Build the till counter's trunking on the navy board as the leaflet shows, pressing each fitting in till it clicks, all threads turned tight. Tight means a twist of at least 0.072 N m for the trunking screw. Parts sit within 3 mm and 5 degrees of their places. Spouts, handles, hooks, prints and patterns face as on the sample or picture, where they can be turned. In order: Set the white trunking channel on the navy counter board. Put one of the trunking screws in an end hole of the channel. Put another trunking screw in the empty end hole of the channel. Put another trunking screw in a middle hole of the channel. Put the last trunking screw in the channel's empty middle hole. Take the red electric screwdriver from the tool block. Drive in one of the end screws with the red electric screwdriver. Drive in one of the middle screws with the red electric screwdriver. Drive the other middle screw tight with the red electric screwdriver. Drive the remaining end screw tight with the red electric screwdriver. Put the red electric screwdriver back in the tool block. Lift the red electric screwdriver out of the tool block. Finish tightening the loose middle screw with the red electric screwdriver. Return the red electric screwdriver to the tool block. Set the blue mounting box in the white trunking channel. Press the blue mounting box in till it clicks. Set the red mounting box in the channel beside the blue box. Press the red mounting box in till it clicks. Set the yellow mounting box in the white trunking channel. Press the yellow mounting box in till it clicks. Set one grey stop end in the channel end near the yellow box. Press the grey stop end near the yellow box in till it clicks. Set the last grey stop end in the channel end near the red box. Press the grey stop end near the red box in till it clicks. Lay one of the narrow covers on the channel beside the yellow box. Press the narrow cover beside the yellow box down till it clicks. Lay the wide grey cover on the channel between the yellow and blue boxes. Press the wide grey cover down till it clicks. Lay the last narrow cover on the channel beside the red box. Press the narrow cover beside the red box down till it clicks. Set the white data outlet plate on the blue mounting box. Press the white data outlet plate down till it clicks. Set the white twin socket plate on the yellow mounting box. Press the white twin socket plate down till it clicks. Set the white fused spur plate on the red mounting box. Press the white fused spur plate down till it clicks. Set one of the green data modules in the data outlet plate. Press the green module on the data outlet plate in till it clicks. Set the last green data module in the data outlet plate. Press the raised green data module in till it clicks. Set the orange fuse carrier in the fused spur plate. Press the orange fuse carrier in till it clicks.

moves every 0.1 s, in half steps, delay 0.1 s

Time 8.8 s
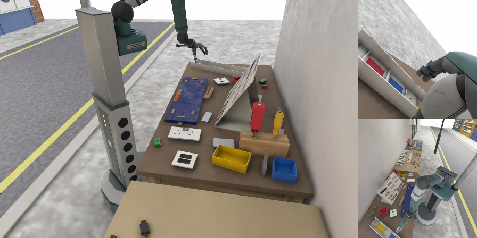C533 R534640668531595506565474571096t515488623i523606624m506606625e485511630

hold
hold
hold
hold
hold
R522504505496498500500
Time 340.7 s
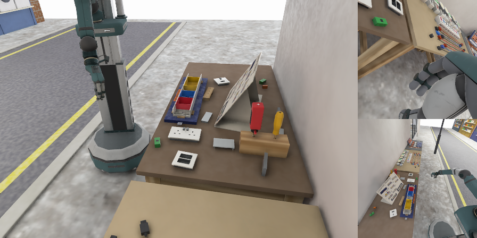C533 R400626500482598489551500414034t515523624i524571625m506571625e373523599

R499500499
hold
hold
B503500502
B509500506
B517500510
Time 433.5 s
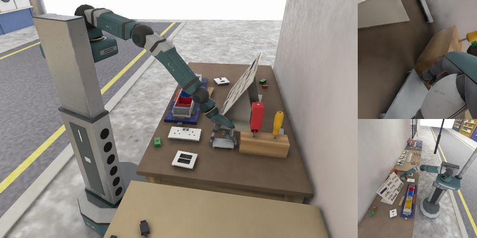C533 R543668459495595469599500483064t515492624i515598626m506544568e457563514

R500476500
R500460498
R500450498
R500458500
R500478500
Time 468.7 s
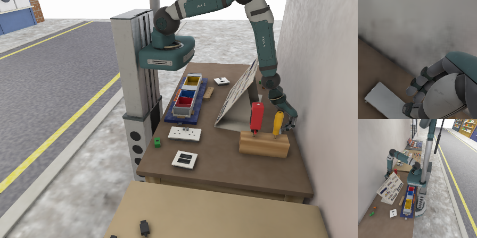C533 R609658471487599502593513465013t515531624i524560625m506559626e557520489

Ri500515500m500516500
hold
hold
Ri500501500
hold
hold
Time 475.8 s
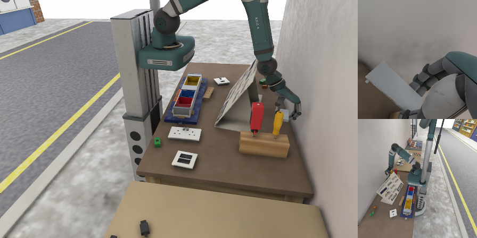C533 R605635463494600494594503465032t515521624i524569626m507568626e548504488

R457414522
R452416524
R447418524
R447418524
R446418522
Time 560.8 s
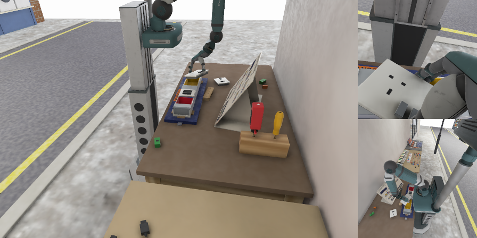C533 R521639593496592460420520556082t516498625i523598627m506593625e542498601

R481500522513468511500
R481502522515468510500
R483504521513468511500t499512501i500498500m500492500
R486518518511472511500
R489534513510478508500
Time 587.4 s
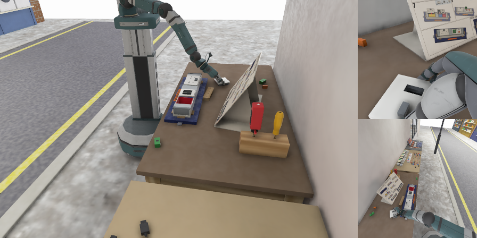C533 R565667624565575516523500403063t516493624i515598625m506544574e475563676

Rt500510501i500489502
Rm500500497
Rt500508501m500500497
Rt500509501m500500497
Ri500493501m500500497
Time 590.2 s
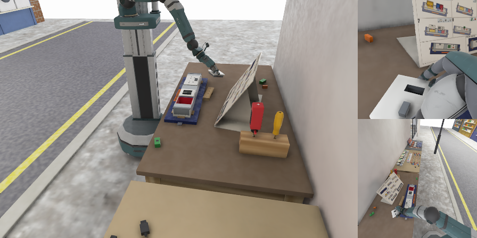C533 R554652628546587518536500407057t515498625i515596626m506544563e474537675

R448476523494476530500
R448476525496476529500
R448476525498476527500
R448476525498476527500
R448476523498474527500
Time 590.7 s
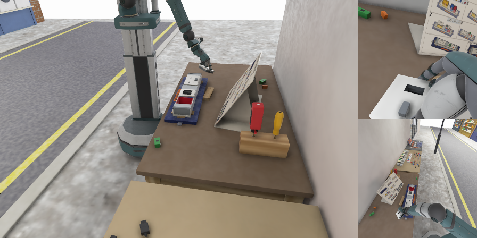C533 R539647635518596520554507416057t516498625i515596626m506544563e470522676

R448476523499472527500
R448478523499472527500
R448478523501472524500
R448478523503472524500
R448478525503472524500
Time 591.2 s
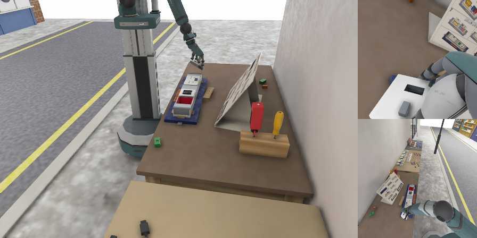C533 R524641641490598519570521432057t516498625i515596626m506544563e466511678

R448478525503472524500
R448478523505470522500
R448478523505470522500
R446478524506470521500
R446478524508470521500
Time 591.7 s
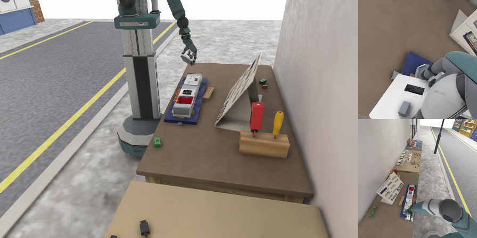C533 R507634648463592515580540456057t516498625i515596626m506544563e461501681

R446480524508470521500
R446480524510470518500
R448480523510472516500
R452480522509474514500
R461484518509480512500
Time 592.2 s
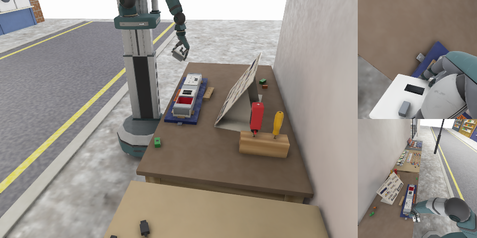C533 R493629654446584509581555479057t516498625i515596626m506544563e458497683

R472488512508484511500
R483494508
hold
R500500500500500500500
hold
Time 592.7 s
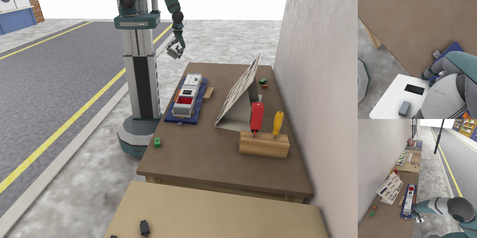C533 R486627657440579507579561492057t516499625i515596626m506544563e456495683

hold
B505500500
B515500500
B527500500
B537500499
B546500499
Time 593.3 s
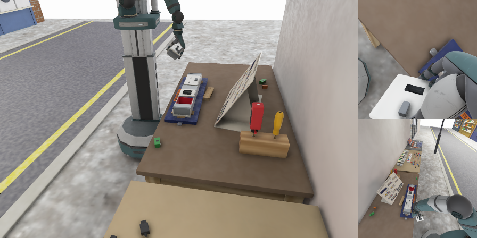C533 R486626651440579506579561492057t516499625i515596626m506544563e455495678

B552500499
B559500500
B564500500
Rt499508501m500501500 B567500500
B567500500
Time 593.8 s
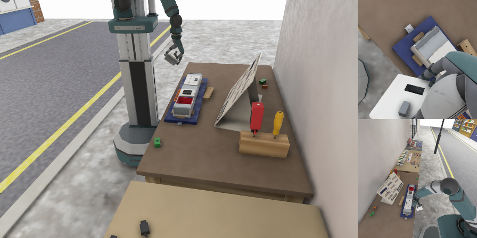C533 R483627622440579507579561492057t516499625i515596626m506544563e453495648

B567500500
B565500500
B560500500
B553500500
B546500500
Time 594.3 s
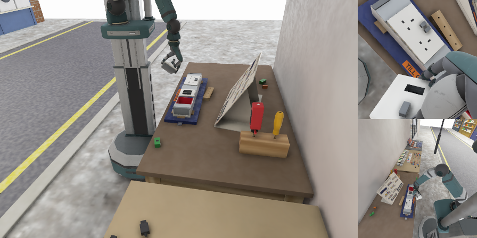C533 R480627586440579507579561492057t515498625i515596626m506545563e450495614

B537500500
B528500499
B517500499
hold
hold
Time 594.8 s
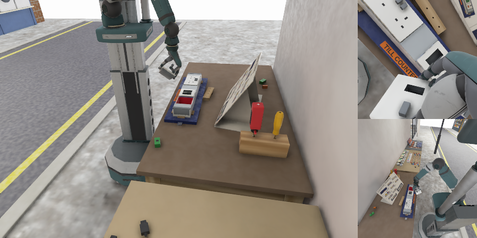C533 R478627568440579507579561492057t515498625i515596626m506545563e448495595

B500500500
B503500503
B508500509
B515500518
B523501528
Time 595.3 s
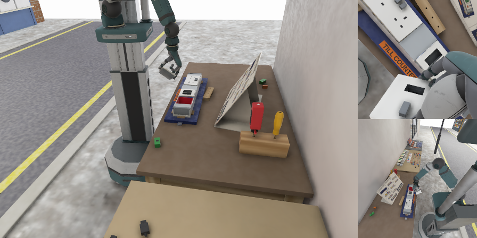C533 R479627567439579506579561493057t515498625i515596626m506545563e449495593

B531501537
R502500498 B538501544
B544502551
R500500500 B549503560
Rt501509501 B554503565
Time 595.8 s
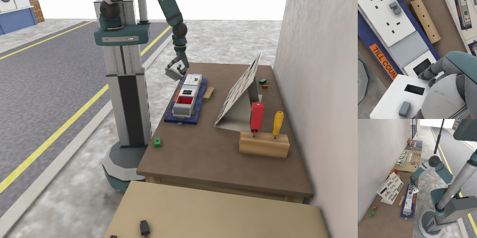C533 R490627562439579498579561504057t515498625i515596626m506545563e456495584

B559504569
B563504574
R502500500 B566505577
B568505580
B569505582
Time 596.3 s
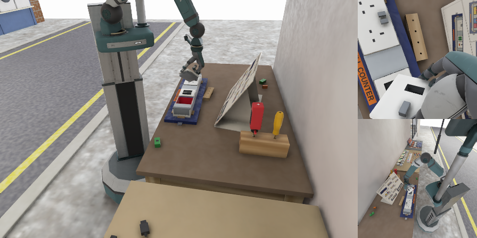C533 R512627558442579481575561525057t515499625i515596626m506545563e473495570

B569506582
B568506581
B567505578
B565505575
B562505573
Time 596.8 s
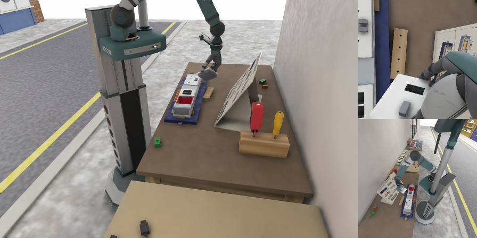C533 R537627560450579465564561547057t515499625i515596626m506545563e496495559

B558504568
B553504561
B548503555
R499498499 B542503548
B534502540
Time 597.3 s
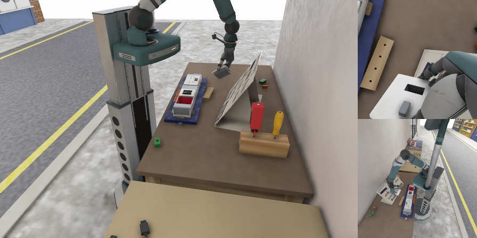C533 R557627567461579453550561561057t515499625i515596626m506545563e517495556

B527502532
B521502523
B514501514
R500500497
hold
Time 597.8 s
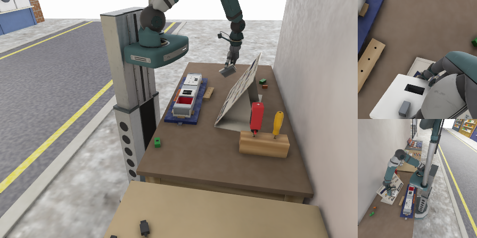C533 R565627571466579449543561567057t515499625i515596626m506545563e527495556

hold
hold
hold
hold
hold
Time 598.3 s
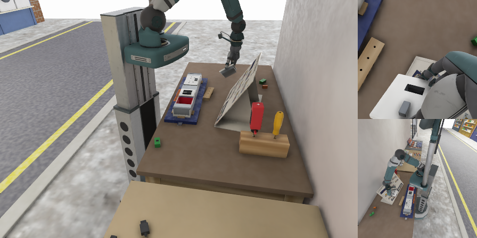C533 R565627571466579449543561567057t515499625i515596626m506545563e527495556

hold
hold
hold
R491502495498492504500 B500500500
R480506491496484508500
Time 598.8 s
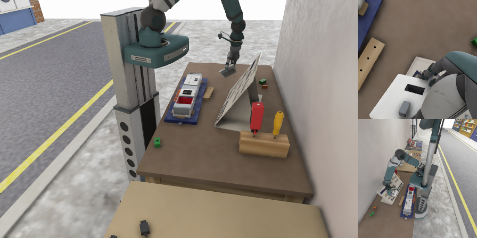C533 R565627571467579449542561567057t515499625i515596626m506545563e527495556

R469512487496478511500
R461514483494472515500
R457514481495468519500
R455516480497468518500
R457516478497470518500
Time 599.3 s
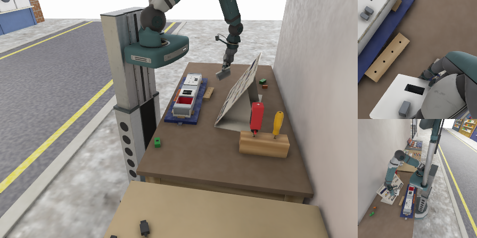C533 R557630567470573439520567571057t515499625i515596626m506545563e528497558

R457514478498470520500
R457514478498468520500
R457516481501468520500
R457514481501470520500
R457514478501470520500
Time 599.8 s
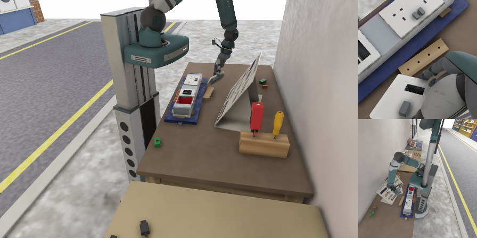C533 R545634561477568430486569571057t515499625i515596626m506545563e530500560

R456514477502470522500
R457514478502470522500
R457514478503472523500
R457514478503472523500
R457514478505472522500
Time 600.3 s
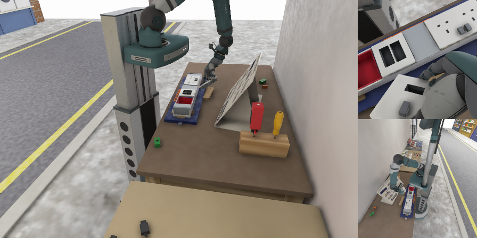C533 R533638554484565426451560563057t515499625i515596626m506545563e532505563

R457514478506472523500
R457514478506474523500
R456514477507474525500
R457514475507474525500
R458514477507476525500
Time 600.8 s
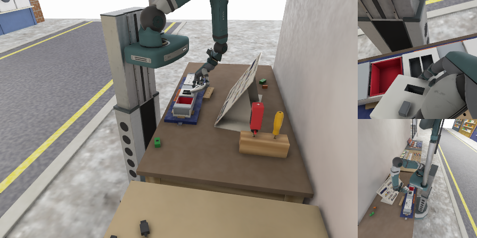C533 R522642549489566426427545551057t515499625i515596626m506545563e534510565

R458514477509476527500
R456514477510476528500
R456514477510478528500
R458512477510478525500
R462512479512482524500
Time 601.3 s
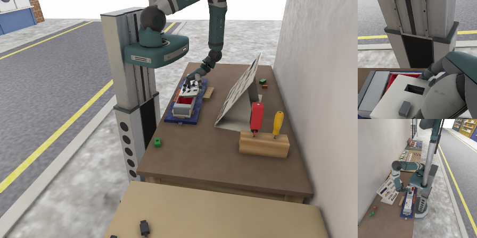C533 R511646543488570429409521535057t515499625i515596626m506545563e537518568

R465512479510484522500
R472508484507488518500
R480506491506492513500
R491502495503496507500
R496500498
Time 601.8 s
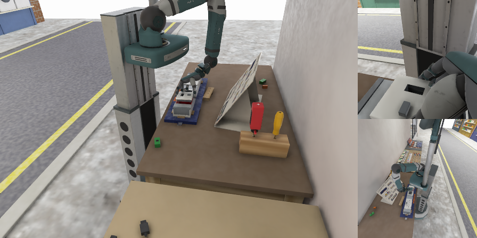C533 R502649539485573433403501523057t515499625i515596626m506545563e539524569

R500500500500500500500
R500500500
hold
R500500500502500499500
R500504500503498500500
R500506500503498500500
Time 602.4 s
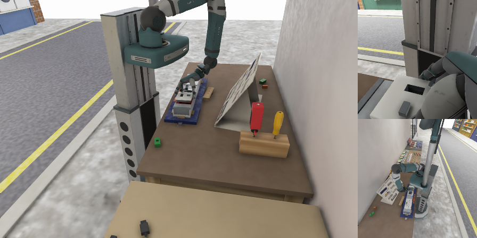C533 R502649538484573434403500523057t515499625i515596626m506545563e539525569

R500508500503498500500
R500510500
R500510500
R500510500
R500510500
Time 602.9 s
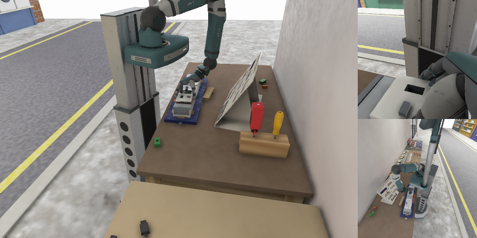C533 R502652538485574435402499521057t515499625i515596626m506545563e540527570

Rt499509501i501492501
hold
hold
R500500500500502500500
R500500497
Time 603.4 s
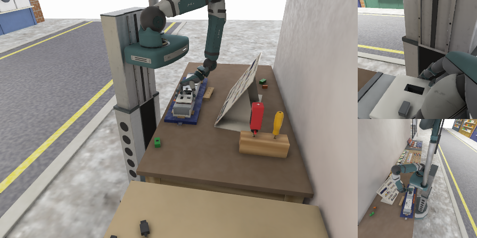C533 R502653538485575435402499521057t515499625i516596626m506545563e540528570

R499502496500502500500
hold
R499502498
Rt502508501i500492501
hold
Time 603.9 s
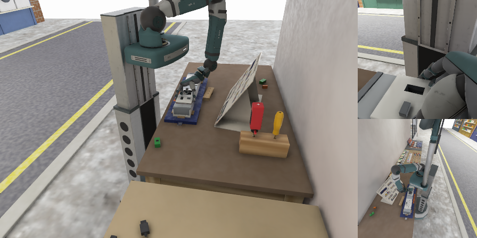C533 R502653538484575435403499523057t514499625i516596626m506545563e541529569

hold
R500500500
R500502503500498500500
hold
hold
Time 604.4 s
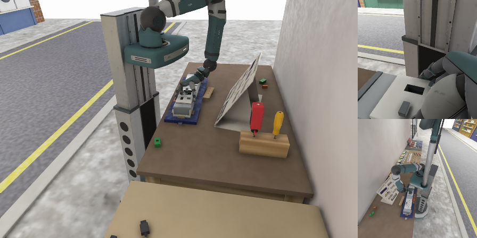C533 R502654538485574435402499522057t516498625i516596626m506545563e540529570

hold
Rt500507501i500495501
Rt500502500i500498500
Rt500499500i500501500
Rt500497500i500503500
Rt500497500i500503500
hold
Rt500498500i500502500m500499505
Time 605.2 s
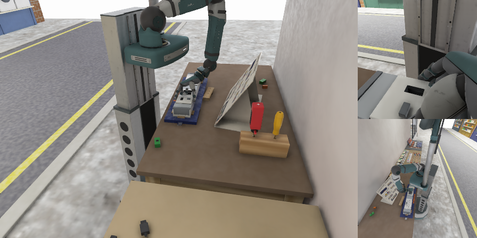C533 R502654538485574435402499522063t516495625i516600625m506545563e540529570

Rt499498500m500498507
Rm500498507
Rt499499500m500500506
Rm500501504
Rt500499500m500501503
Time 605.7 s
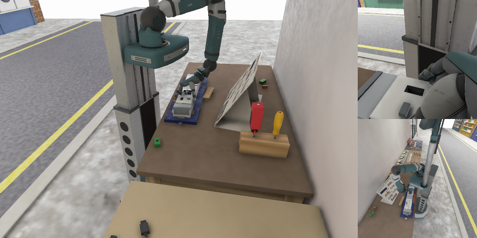C533 R502654538485574435402499522065t515492624i516601625m506543573e540529570

hold
hold
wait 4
R500478497
R503456495504502502500
R515450483516506500500
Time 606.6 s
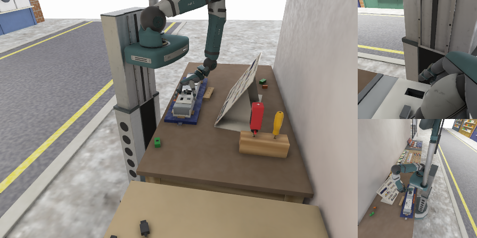C533 R502651538485575435402499522066t515492624i516601625m506544574e540527569

R526454471526510500500
R531462465530510499500
R529470466529508497500
R523476474523506494500
R518482481516502495500
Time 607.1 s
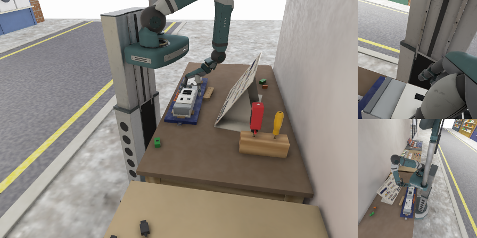C533 R509641531481588457404494529066t515492624i516601625m506544574e541511549

R511490491509500498500
R503496497503500500500
hold
hold
B499500501
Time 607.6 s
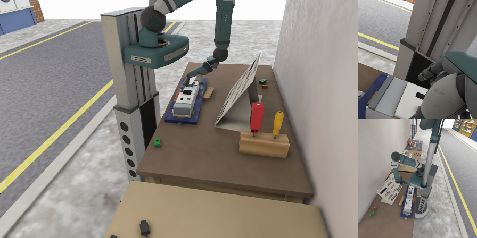C533 R510639530483591462405494529066t515492624i516601625m506544574e540506543

B491500509
B476500523
B460499538
R492498506 B450498549
B447497551
